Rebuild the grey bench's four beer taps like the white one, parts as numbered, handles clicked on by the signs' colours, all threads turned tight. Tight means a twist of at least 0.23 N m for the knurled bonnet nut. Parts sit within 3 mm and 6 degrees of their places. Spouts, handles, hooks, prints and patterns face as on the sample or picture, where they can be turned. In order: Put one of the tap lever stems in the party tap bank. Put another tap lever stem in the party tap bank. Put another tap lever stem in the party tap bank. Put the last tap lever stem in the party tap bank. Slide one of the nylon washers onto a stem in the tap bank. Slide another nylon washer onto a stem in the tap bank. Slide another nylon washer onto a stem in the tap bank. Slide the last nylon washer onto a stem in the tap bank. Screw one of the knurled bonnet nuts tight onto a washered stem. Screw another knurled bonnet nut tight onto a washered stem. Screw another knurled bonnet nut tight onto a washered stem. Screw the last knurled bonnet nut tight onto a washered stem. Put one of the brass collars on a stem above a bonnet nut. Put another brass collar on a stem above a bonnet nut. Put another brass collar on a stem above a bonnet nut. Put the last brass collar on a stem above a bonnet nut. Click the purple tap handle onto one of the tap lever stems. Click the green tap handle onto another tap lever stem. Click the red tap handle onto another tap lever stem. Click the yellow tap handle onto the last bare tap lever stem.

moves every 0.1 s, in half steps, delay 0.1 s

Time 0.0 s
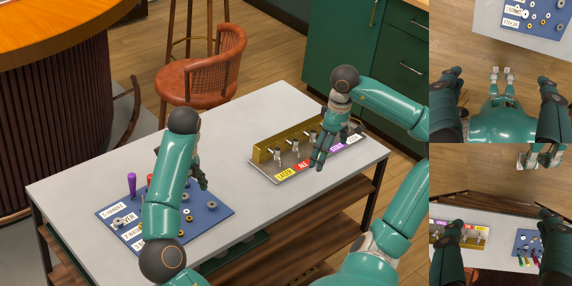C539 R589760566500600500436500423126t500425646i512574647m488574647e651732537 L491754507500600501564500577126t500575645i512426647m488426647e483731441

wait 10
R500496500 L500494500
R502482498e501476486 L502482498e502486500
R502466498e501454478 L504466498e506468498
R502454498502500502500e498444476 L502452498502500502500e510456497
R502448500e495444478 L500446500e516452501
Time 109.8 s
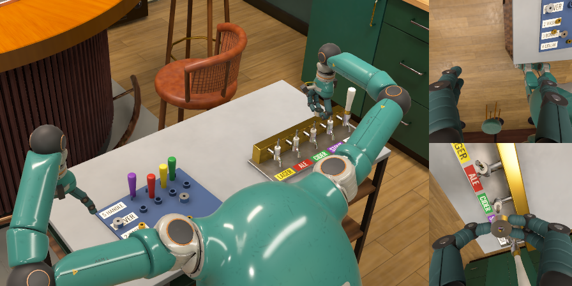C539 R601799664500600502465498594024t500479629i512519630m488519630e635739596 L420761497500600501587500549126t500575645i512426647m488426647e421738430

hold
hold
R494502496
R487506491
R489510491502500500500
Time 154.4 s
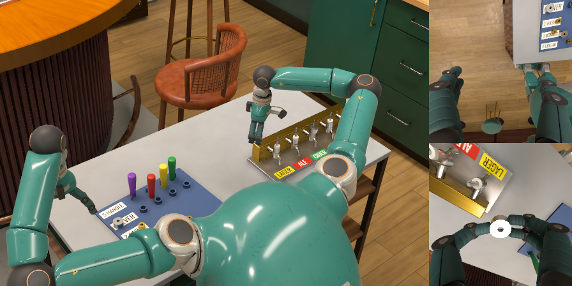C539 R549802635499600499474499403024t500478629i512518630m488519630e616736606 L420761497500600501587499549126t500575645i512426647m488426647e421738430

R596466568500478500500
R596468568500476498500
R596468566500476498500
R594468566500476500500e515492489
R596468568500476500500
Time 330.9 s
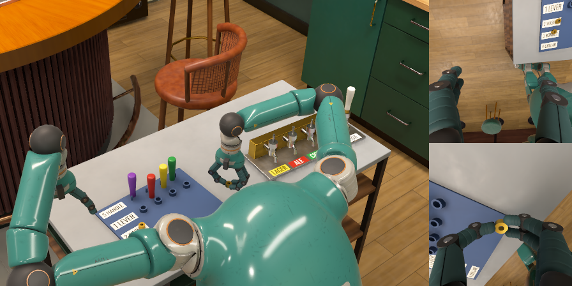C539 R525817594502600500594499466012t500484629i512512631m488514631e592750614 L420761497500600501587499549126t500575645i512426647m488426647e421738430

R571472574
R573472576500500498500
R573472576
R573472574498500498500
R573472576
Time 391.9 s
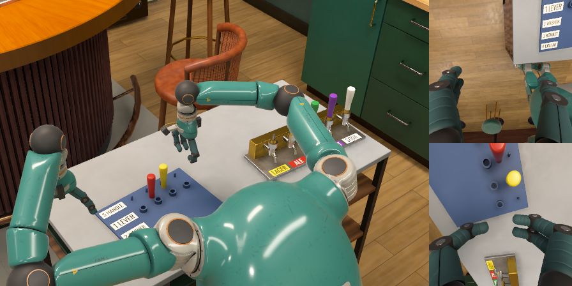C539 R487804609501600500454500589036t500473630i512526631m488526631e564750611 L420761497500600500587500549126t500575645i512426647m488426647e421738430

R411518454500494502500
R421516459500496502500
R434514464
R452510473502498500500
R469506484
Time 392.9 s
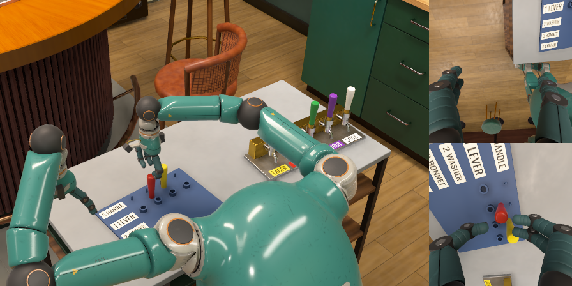C539 R462809597500600501450499586036t500473630i512526631m488526631e537753597 L420761497500600501587500549126t500575645i512426647m488426647e421738430

R500520502
R500530504
R498536504
R498536502
R500530500t500506500i500496500m500496500
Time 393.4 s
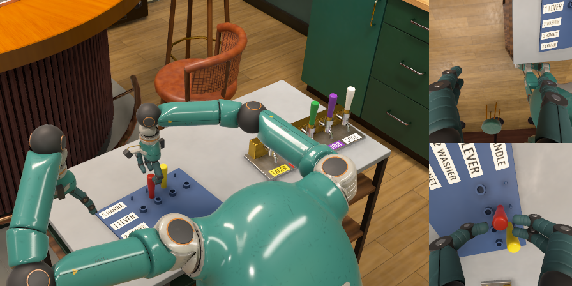C539 R462816597500600501450500586036t500473630i512526631m488526631e537756597 L420761497500600501587500549126t500575645i512426647m488426647e421738430

R500520500t500507500i500495500m500495500
R500512500i500495500m500495500
R500506500i500495500m500495500
Ri500495500m500495500
Rt500501500i500495500m500495500
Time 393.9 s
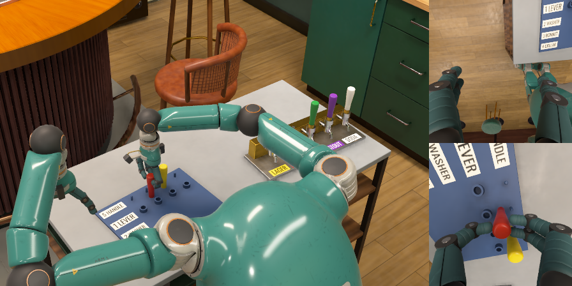C539 R462820597500600501450499586023t500480630i512519631m488519631e537759597 L420761497500600501587500549126t500575645i512426647m488426647e421738430

Rt500502500i500495500m500495500
Rt500498500i500498500m500500499
Rt500503497i500497498m500497498
Rt500509494i500494496m500494496
Rt500513493i500491495m500491496
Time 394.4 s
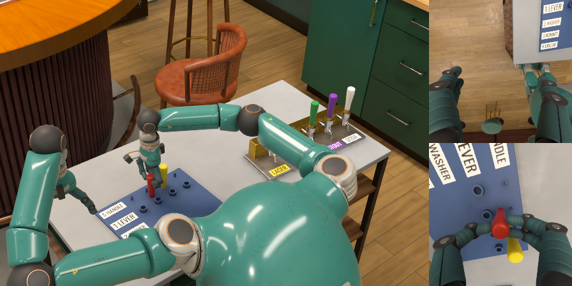C539 R462820597500600501450499586019t500480628i512516630m488517630e537759597 L420761497500600501587500549126t500575645i512426647m488426647e421738430

R500498500t500511495m500491496
R500486500t500512495i500490495m500489496
R500472500i500489495
R500454500m500489495
R502434500
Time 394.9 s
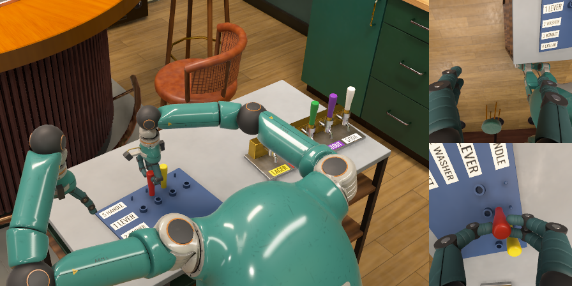C539 R462816597500600501450499586019t500481629i512517631m488517631e537757597 L420761497500600501587500549126t500575645i512426647m488426647e421738430

R510414505
R523406511500502498500
R546414523
R568430534500504500500
R585452543500504500500e583470543
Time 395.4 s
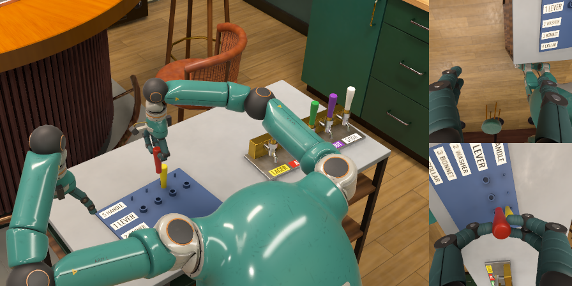C539 R472791602500600501451499587019t500481629i512517631m488517631e546744602 L420761496500600501587499549126t500575645i512426647m488426647e421738430

R593468546500504500500
R597480548500504498500
R597488550500504498500
R597490550498504500500
R597492550498506500500
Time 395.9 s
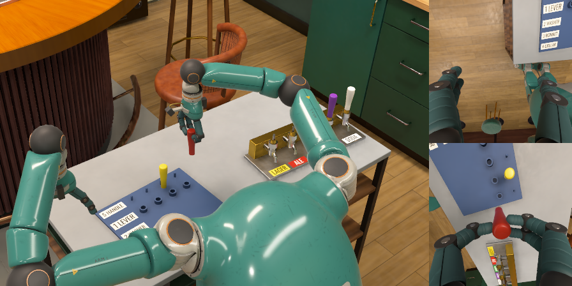C539 R496786613500600501454499589019t500481629i512517631m488517631e566741610 L420761497500600501587499549126t500575645i512426647m488426647e421738430

R597492550500506498500
R595490548500504498500
R597490548500504500500
R597492550500504500500e590490492
R597490550500504498500
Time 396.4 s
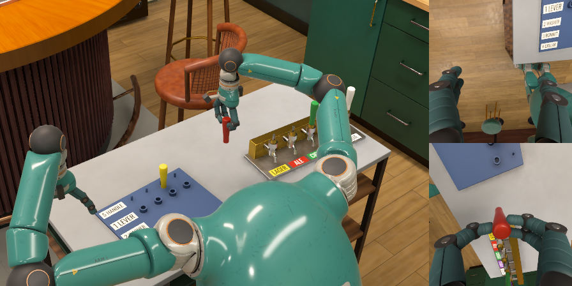C539 R523783627500600501459499591019t500481629i512517631m488517631e592741613 L420761497500600501587499549126t500575645i512426647m488426647e421738430

R597490548500504498500t500511495i500489493m500488494
R597490548500504500500
R597492550500506500500
R597490550
R597490550500504498500
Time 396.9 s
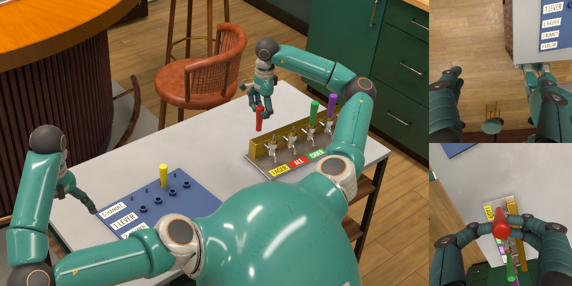C539 R550781640500600500463500593019t500481629i512516631m488517631e613740608 L420761497500600501587499549126t500575645i512426647m488426647e421738430

R597492550500504498500
R595492548500504500500
R587498543
R573508537e529496482
R548518525
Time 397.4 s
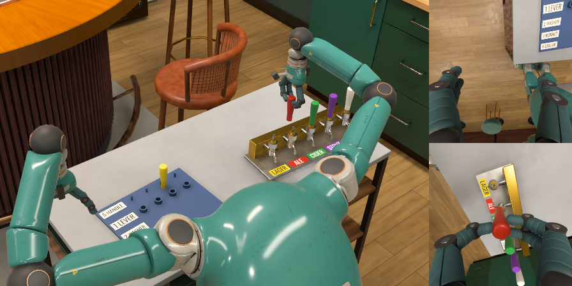C539 R577780653500600500465500594019t500481629i512516631m488517631e628739601 L420761497500600501587499549126t500575645i512426647m488426647e421738430

R525522512
R510516505
hold
hold
R494506494504500500500t500513494i500487492m500487492
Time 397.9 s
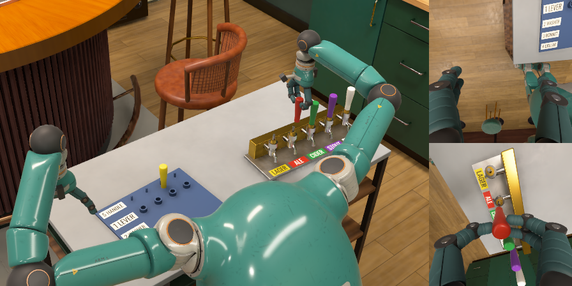C539 R581783655500600500465500594019t500481629i512516631m488517631e629739600 L420761497500600501587499549126t500575645i512426647m488426647e421738430

R489512491508500499500t500516491i500484490m500484490
R490514493508500501500t500517491
R494514494506500502500t500518491i500482490m500482490
R498514496
R498514498
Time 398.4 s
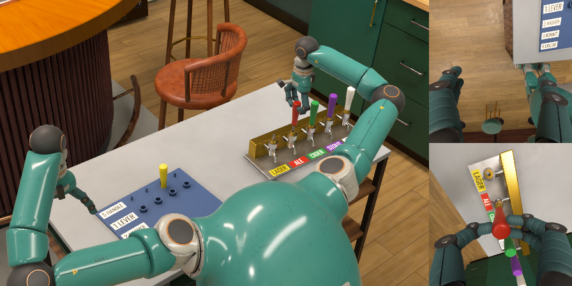C539 R579786653500600506465495594018t500481629i512516631m488517631e632740599 L420761497500600501587499549126t500575645i512426647m488426647e421738430

R500514500
R500516500
R500518500
R500520500
R500518502
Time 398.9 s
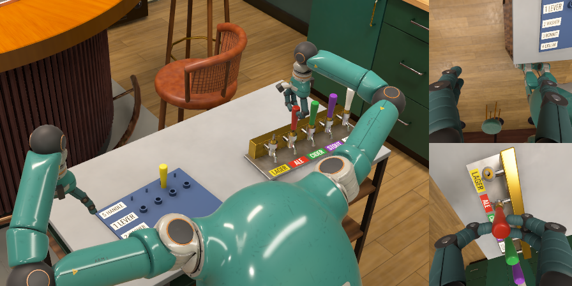C539 R579791653500600506465495594018t500481629i512516631m488516631e632741599 L420761497500600501587500549126t500575645i512426647m488426647e421738430

R500514502t500514493i500486492m500486492
R500510500t500505498i500495498m500495498
R500510500t500499500i500501500m500501500
R500520500496500498500t500498500i500502500m500502500
R500534500494500498500t500496500i500504500m500504500
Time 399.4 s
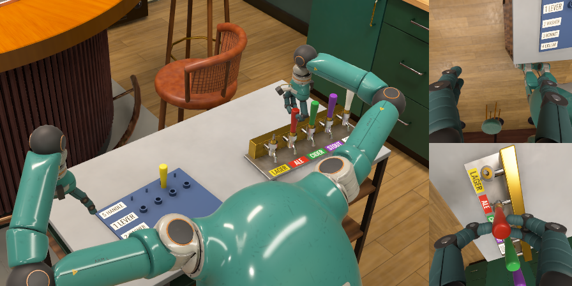C539 R579793653500600506465494594020t500480629i512517631m488517631e633741599 L420761496500600501587499549126t500575645i512426647m488426647e421738430

R500544502492500499500t500495500i500504500m500504500
R500544502492500499500i500506499m500505499
R500544500t500498500i500504499
R500540500
R500534500m500501500
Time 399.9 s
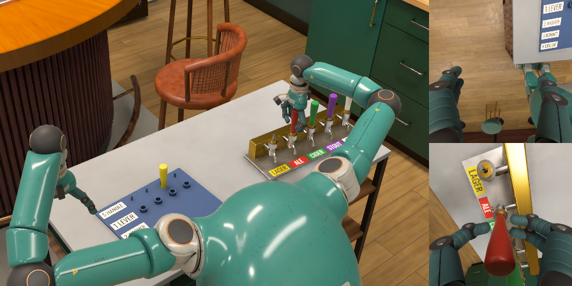C539 R579806653501600500465500594031t500475629i512523631m488523630e631746601 L420761497500600501587499549126t500575645i512426647m488426647e421738430

R500526500
R500520500
R500518500
R502524500
R502528500
